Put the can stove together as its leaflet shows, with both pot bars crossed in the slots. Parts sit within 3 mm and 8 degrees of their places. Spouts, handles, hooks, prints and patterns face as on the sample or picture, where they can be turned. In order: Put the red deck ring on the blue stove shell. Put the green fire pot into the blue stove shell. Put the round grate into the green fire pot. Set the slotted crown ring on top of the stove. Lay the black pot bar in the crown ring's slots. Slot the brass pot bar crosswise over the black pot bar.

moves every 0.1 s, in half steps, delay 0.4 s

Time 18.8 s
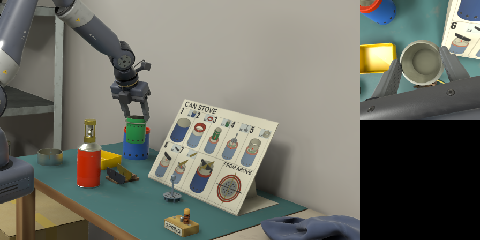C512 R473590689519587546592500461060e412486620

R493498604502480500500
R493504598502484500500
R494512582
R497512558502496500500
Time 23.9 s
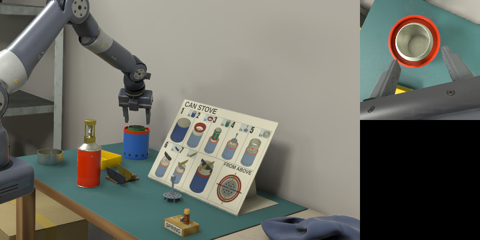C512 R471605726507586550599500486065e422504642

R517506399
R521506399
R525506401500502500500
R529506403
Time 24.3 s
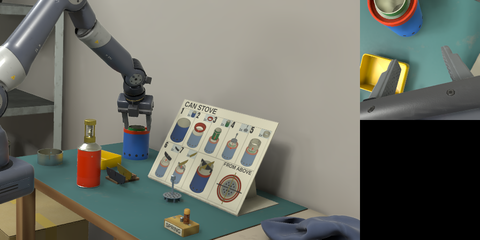C512 R473606703508586550599500485065e423497631

R533506402500502500500
R538506406500504500500
R542506408
R544506408500502500500
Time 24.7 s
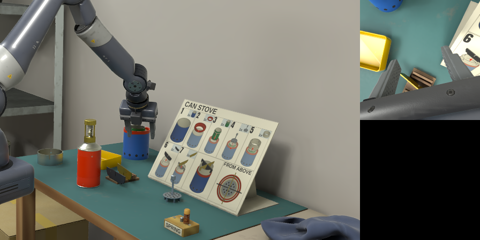C512 R478608682509586551599500483065e426494620

R548506410500502500500
R550506412500504500500
R550508410
R546506414
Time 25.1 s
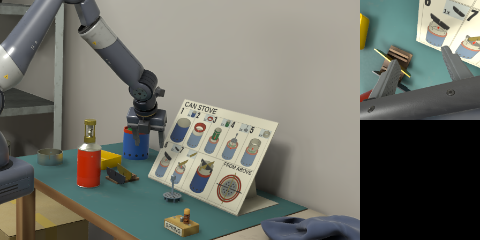C512 R487609661510586551598500481065e431494610

R537504430
R530502447498502500500
R515502471
hold
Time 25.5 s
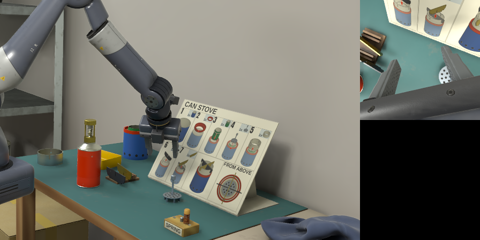C512 R498611641511585551598500479065e438497601

R498498500500500500500
hold
R500502500500500500463
R502516500
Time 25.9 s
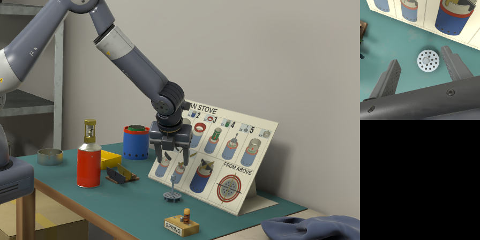C512 R503612632511586550598500479065e440499597

R504532502
R504538502
R502536500
R498530498
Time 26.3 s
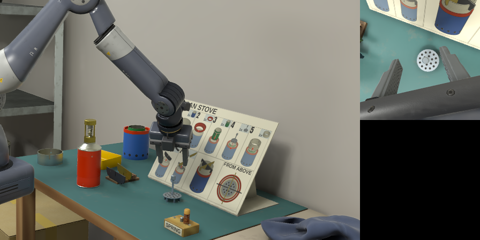C512 R503613632511586550598500479051e441499597

R498522500
R498512500
R498504500
hold
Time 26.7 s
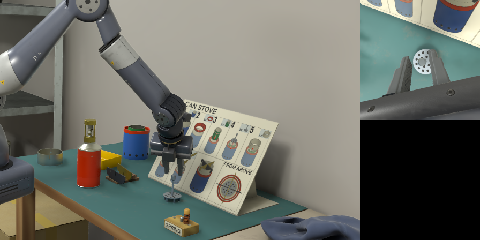C512 R504621632511586550598500479028e445504598

hold
hold
hold
hold
R498498502
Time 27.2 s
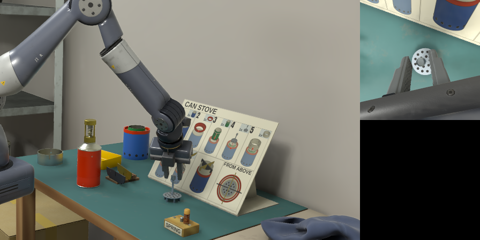C512 R504623632511586550598500479028e446505598

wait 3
R498500498500500500472
hold
hold
R500498500
hold
hold
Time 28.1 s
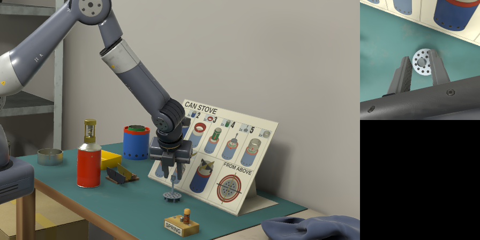C512 R504623632511586550598500479028e446505598

hold
hold
R496480504
R491462512
